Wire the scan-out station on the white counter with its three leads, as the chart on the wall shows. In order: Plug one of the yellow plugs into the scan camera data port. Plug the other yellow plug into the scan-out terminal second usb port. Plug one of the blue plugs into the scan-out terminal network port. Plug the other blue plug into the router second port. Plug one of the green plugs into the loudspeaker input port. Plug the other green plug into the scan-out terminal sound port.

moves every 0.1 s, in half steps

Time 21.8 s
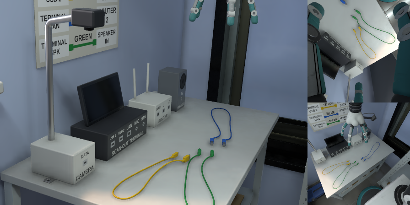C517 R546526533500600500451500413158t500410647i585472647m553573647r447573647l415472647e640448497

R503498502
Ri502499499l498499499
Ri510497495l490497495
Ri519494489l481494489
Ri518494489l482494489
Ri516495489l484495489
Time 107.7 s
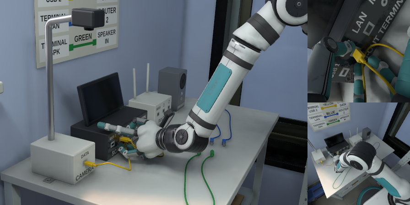C517 R484620532431533565502590457033t500476647i613463629m515521647r486519647l392465634e579511491

R502498501500500500500m499498500
hold
R504496500
R511496497
R521496492
R537496480
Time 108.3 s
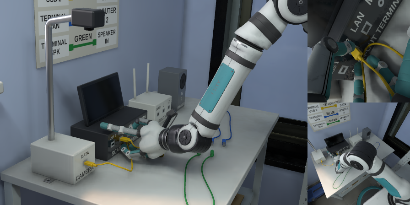C517 R486620531431533565502590457032t500476647i613463629m514520647r486519647l392465634e579510491

R552496468
R560492454
R563488445
R566476449
R564462464
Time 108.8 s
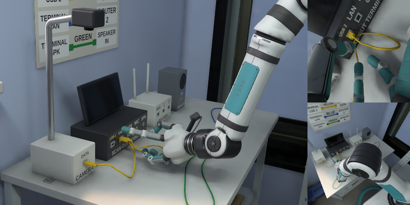C517 R504616517431532565502590457032t500476647i613463629m514520647r486519647l392465634e586503483

R559444491500502500500
R555432517496506502500
R548436533488512509500
R538450537481520516500
R529468529472530523500
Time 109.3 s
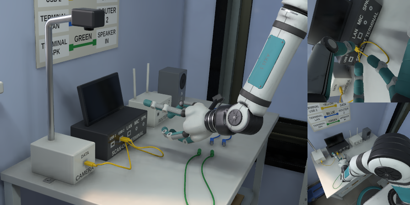C517 R516601523436534569488584447032t500476647i613463629m514520647r486519647l392465634e600489485

R520484521466538529500
R517492518463542534500
R517496518462544536500
R517496518464544537500
R516496516466544538500
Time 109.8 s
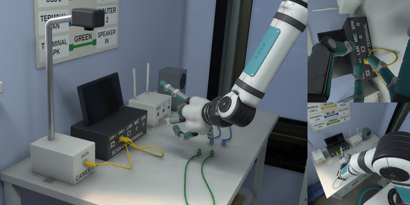C517 R521600528453541578441551438032t500476647i613463629m514520647r486519647l392465634e603487485

R516496516466546538500
R516496516468546537500
R515494518470546538500
R516496516470546538500
R516496516472546539500
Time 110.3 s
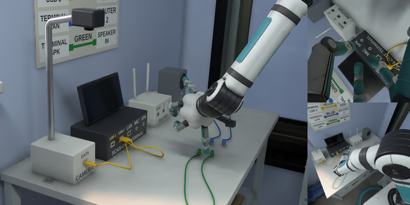C517 R525599532470550581409511460032t500476647i613463629m514520647r486519647l392465634e604486487

R516494516473548537500
R516494516473550537500
R516496516476550537500
R515496518477550538500
R513496517477550538500
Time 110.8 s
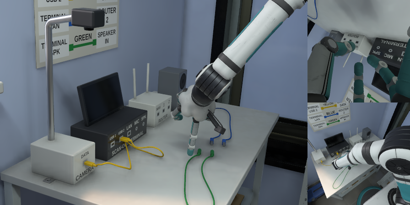C517 R529599537489563577406467513032t500476647i613463629m514520647r486519647l392465634e606485490

R516496516478552536500
R516496516478552536500
R516494516479552534500
R516494516480554533500
R516496516482556534500
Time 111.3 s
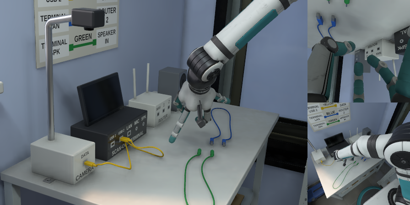C517 R533599541502576565441448562032t500476647i613463629m514520647r486519647l392465634e608483494

R516496516482556534500
R515496518483556532500
R515496518484558530500
R516496516482558529500
R516496516484558527500
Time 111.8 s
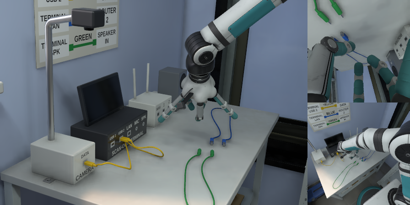C517 R537598545510587549501451587032t500476647i613463629m514520647r486519647l392465634e611482499

R517496518485558526500
R517496518485560526500
R516496516486562524500
R516496516486562524500
R516496516487560522500
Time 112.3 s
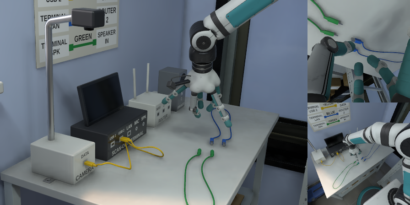C517 R541598548511595529560470574032t500476647i613463629m514520647r486519647l392465634e614481504

R517496518486560520500
R516496519486562520500
R516496519484564519500
R517498518485564517500
R517498518486562515500
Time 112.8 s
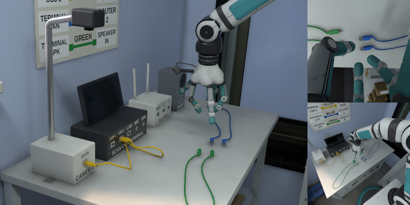C517 R545598553506599510596491528032t500476647i613463629m514520647r486519647l392465634e618480508

R523506521486556512500
R527516525487548511500t500502500m499498500r501499500l495498495
R533530531490534508500t500501500m499499500
R537538536494522506500t500508496i498501502m496494497r504495497l496499496
R531536530t500502500i500501500m499499500r501499500l495499496
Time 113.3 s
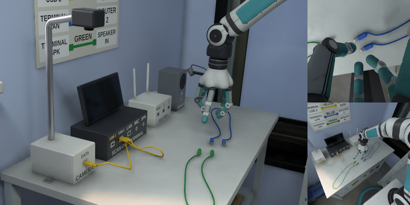C517 R552605560500600500600500494024t500481645i612464630m512516646r488517645l392465633e620481514

R523526521500502500500t500502499i500501500m499498499r501499499l496499496
R514514511t500508496i497501502m495494496r504494497l498499498
Rt500499501i501499499m500500501r499501501l497499497
Rt500500501i501499499m499500500r500500501
Rt500505498i497501502m497496498r503496498l499500499
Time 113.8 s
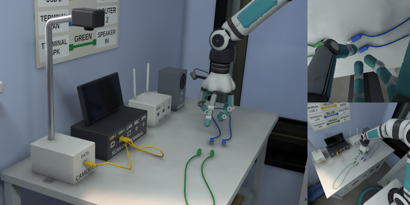C517 R555608562500600500600500493020t500483645i612464630m510515645r489516646l391464632e619482516

R502500501t500499501i501500500m501501501r499501501l496499497
R500510500500502500500t500496502m502502502
R501522498500504500500
R501540498500506500500r499501501
R501554498500508500500
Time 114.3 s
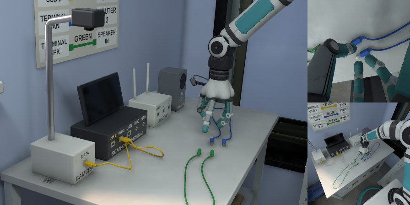C517 R554615562500600500599500490023t500480647i613464629m511516647r488516646l387464629e616484518

R501560498500508500500
R501556498
R501542498501502503500
R503528499
R503516499
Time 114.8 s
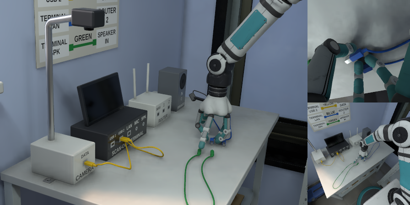C517 R554628562500600500599500487023t500480647i613464629m511516647r488516646l387463629e610489522

R503508499500500500500
hold
R503502499
Rt500502500m499499500r501499500
Rt500505500m497496500r503496500
hold
Rt500505500m497496500r503496500
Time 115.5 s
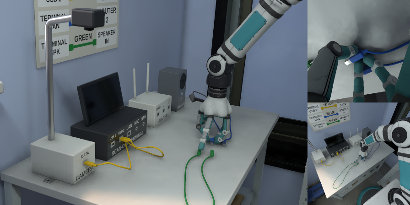C517 R554628562500600500599500486015t500485647i613464629m509513647r490513646l387463629e609489522

Rt500505500m497496500r503496500
Rt500505500m497496500r503496500
Rt500501499m499499499r501499499
R503504499t500504497i498500502m498496497r502497497l502500502
Rt500508495i494502505m496494496r504495496l506502505
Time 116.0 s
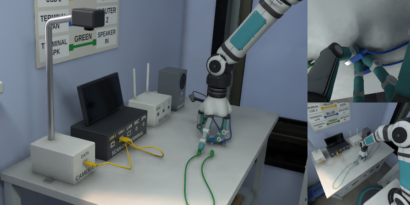C517 R554628562500600500599500487011t500487647i612464630m508511646r492511646l388463630e609489522

Rt500509495m496493496r504494496
Ri494502505l506502505
Ri494502505l506502505
Ri494502505l506502505
Ri494502504l506502504
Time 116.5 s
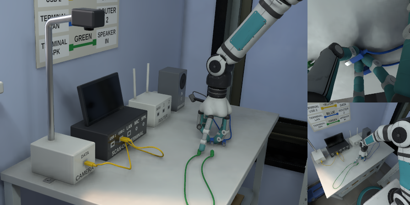C517 R554628562500600500599500487010t500487646i603467638m507511646r492511646l397467638e609489522

Ri494502504l506502504
Ri493502504l506502504
Ri493502504l507502504
hold
Ri495502503l504501502
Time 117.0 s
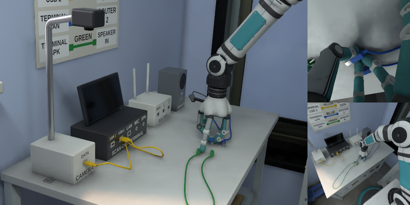C517 R554628562500600500599500487010t500487646i594470643m507511646r492511646l406469643e609489522

Ri495501502r503494497l504501502
R503498499
R503490499
R503472499t500507496l503501501
R502456501500498500500
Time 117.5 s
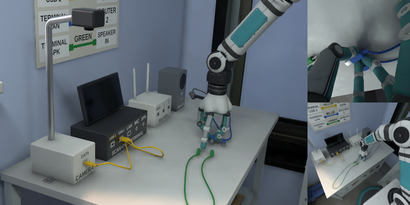C517 R554624562500600500599500487010t500487646i589471645m507511646r492511646l410471645e611488521

R496448502500490500500r502495497
R490448505497480501500m497494497
R480458507496464502500
R472470511495450504500
R467480513492440505500
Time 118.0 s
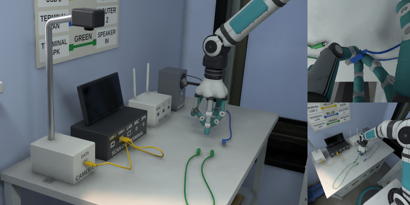C517 R548613564498600497598502519010t500487646i589471645m507511646r492511646l411471645e614485519

R464486513493434508500
R463488515494434510500
R464488513494434510500
R464488513496432511500
R463488515497434512500
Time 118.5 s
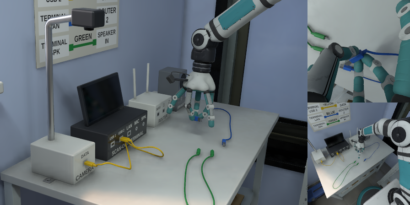C517 R537610567494599489566512574010t500487646i589471645m507511646r492511646l411471645e609490524

R465488516498434515500
R464488513497434517500
R465488512497434517500
R465488512499434518500
R466488514500434519500
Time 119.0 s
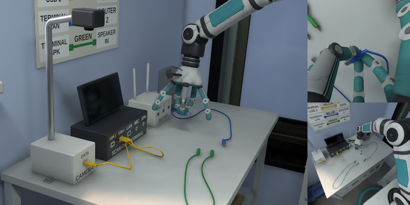C517 R527607571488598481507520598010t500487646i589471645m507511646r492511646l411471645e605495528

R466488514501436522500
R467490513501436522500
R464488513503436523500
R464488513502436524500
R467490513503436525500
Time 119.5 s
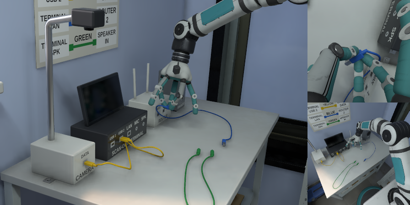C517 R516604574482595473446513583010t500487646i589471645m507511646r492511646l411471645e601501533

R467490513505438526500
R467488513507438527500
R468492514507442527500
R469496512506448525500
R471506513505460519500
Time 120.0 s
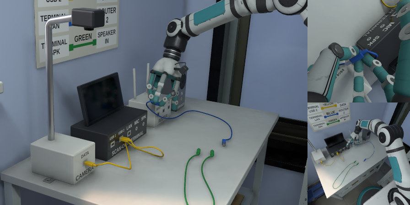C517 R507603577476592468412493546010t500487646i589471645m507511646r492511646l411471645e597509537

R474516517503474514500
R478524517502488508500
R482526515m498493496r501495498
R489520510
R494512506
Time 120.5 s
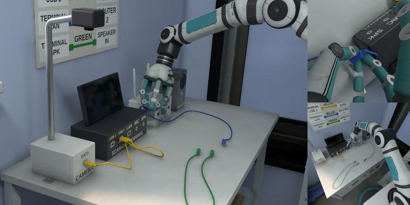C517 R501609582474590466407487535010t500487646i589471645m507510646r492511646l411471645e592519541

R498502503502500501500
hold
hold
hold
R504498505
R507496511
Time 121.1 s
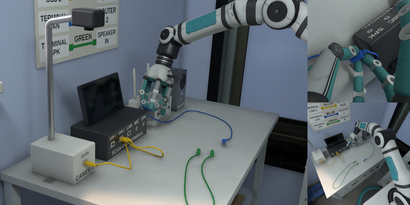C517 R501610582474591467407486535010t500487646i589471645m507510646r492511646l411471645e592520542

R507490511505500499500
R505484508512502496500
R504482505521504492500
R505484503528504489500
R506486501532504489500
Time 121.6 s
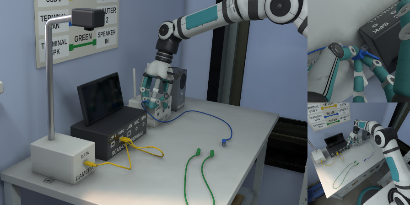C517 R502607585479596481407487535010t500487646i589471645m507510646r492511646l411471645e592515538

R505486503535504488500
R503486502533506487500m497496497r504495497
R504486505532506489500
R507488509527504490500
R507488509520502493500
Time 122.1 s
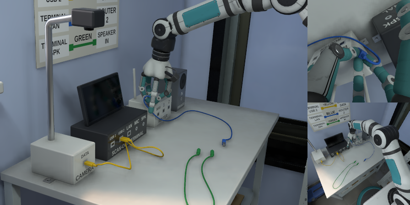C517 R503604587489599511407486535006t500489645i589471645m508512646r495506644l411471645e592508529

R502494504512502496500
R500496496
hold
R503498499
hold
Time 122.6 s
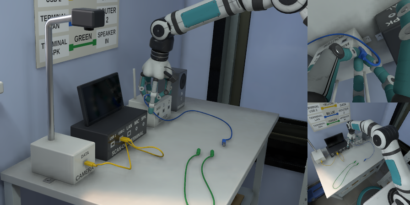C517 R503603587491598516407486535006t500489645i589471645m508512646r495506644l411471645e591507528

hold
R504494498t500509495i502500499m494491495r503497498l498499499
R507490492t500513492m492488492r505494495
R512486484i501500500l499500500
R520484475t500510494i499500501m493489493r503496497l501500500
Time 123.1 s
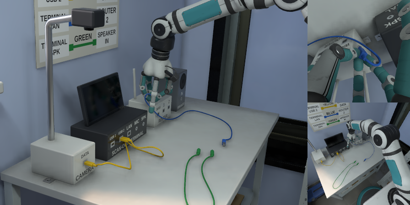C517 R504602585491598516407486535004t500491644i591471644m508512646r496505643l410470644e593505527

R537486462t500508496m494491495r502498499
R549488450501498498500
R551494447504492493500m494490494
R544502447512484488500r503498498
R526508453520474482500
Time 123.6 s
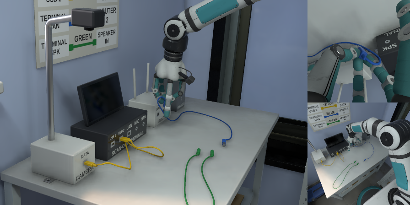C517 R515600572494598520405488528004t500490645i589471645m508512647r495505643l411471645e600494518

R509508459527464474500
R498510461532460470500
R492514463535458469500t500509494m493489493r503497497
R491514464537456469500
R490512466539454470500t500511493m492488492r504496496
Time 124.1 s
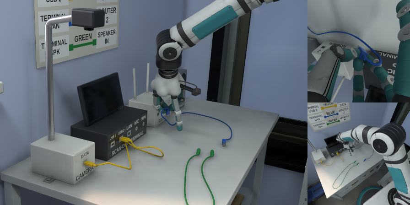C517 R514603562506587549401513490004t500491645i589471645m508512647r495505643l411471645e594495508

R493512465538456472500t500512493m491486492r505495496
R493512465538456472500t500513492m491486491
R495514466540456473500r505495496
R495514466540454473500
R493514468539454474500
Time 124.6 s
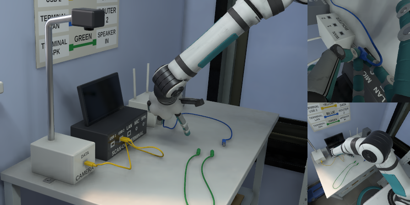C517 R511607554499562579421548461003t500491645i589471645m508512647r496504643l411471645e588500497

R493514468539454474500
R495514466538452476500
R495514466537450478500
R495514466536450479500
R495516466536450479500
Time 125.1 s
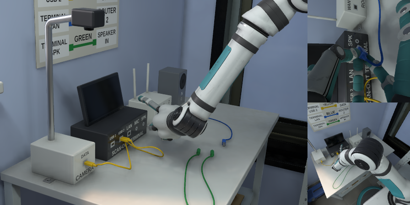C517 R508610545470534589456578455003t500491645i589471645m508512647r496504643l411471645e584504490

R493516465535448481500t500510494m492487492r504497497l500500501
R492516467531446484500t500512493m491486491r505495496
R489518472523452488500t500512492
R483520482519462492500t500513492
R475520495512474496500
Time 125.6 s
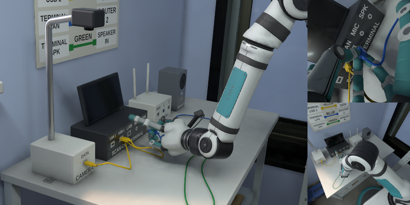C517 R503615536436519574487593465003t500491645i589471645m508512647r496504643l411471645e581508490

R474520505505486499500
R479514508503494499500t500510494m492487492r504496497
R486508508t500508495m493489493r503498498
hold
R501500503
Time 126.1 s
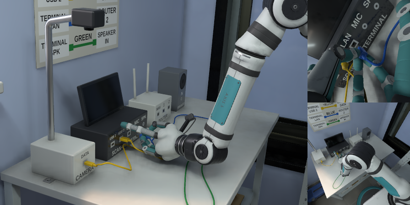C517 R498619537431517571490594467004t500491645i589471645m508513647r496504643l411471645e578513492

hold
hold
R495496504498496499500
R490496508498494499500
R489496510498494499500
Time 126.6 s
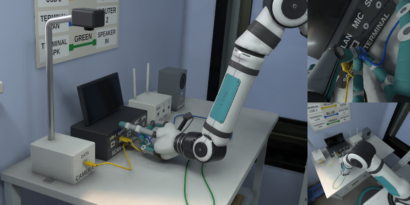C517 R496619538430519569492594466004t500491645i589471645m508513647r496504643l411471646e578513494

R489496507498494496500
R488496509498494496500
R490496508498494499500
R497496505
R501496503500498500500
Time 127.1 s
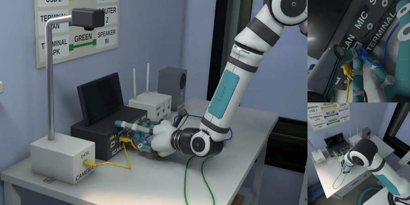C517 R493619540427521565495593465004t500491645i589471645m508513647r496504643l411471646e579512496

hold
hold
hold
R499498502
hold
R498498503
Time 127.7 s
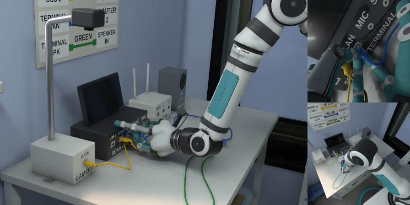C517 R492619540427521565495593465004t500491645i589471645m508513647r496504643l411471646e579512496

R498498503
hold
R499500502
hold
R500500504
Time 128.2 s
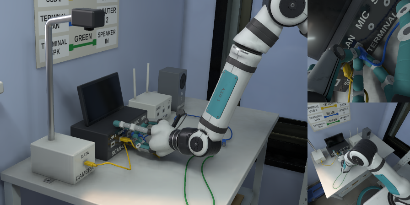C517 R492619540427521565495593465004t500491645i589471645m508513647r496504643l411471646e578512497

R500500504
R498500503t500509495m493488493r503497498
R497498505t500511494m492487492r504496497
R497498505t500512493m491486491r505495496
Rt500513492m490485490r505495495
